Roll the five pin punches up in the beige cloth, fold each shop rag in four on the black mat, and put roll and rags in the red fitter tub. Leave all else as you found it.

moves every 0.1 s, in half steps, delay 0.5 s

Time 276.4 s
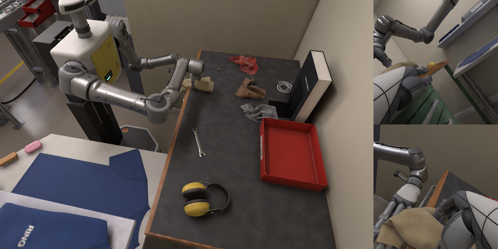C551 R510718507492600502523500597058t512514634i524587635m507588635r489586632e467665404 L487750516501577436498564577038t531395601i529348608m505335610r481343605e406739587

R485502500t501517498
R485502500t501517498
R485502500t501517498
R486502502t501517498
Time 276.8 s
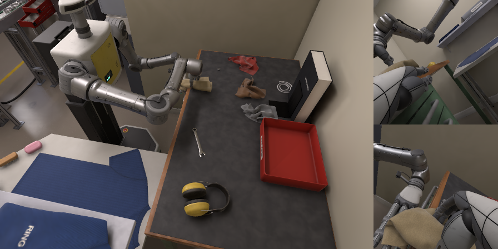C551 R508718507492600502523500597058t512513634i524587635m507588635r489586632e467666404 L487750516501577436498564577038t530395601i529348608m505335610r481343605e406739587

R487502501t501517498
Rt501517498
Rt501517498m499494499 Lm499500500
Rt501517498i500493500
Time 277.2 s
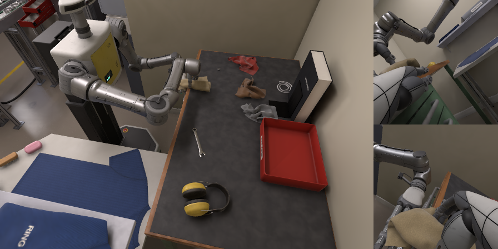C551 R505718508492600502523500597057t513514634i524586635m507588636r489586632e467666403 L487750516501577436498564577038t530395601i529348608m505335610r481343605e406739587

Rt501517498
Rt501517498m500494499 Lm500499499
Rt501517498
Rt501517498i500493499
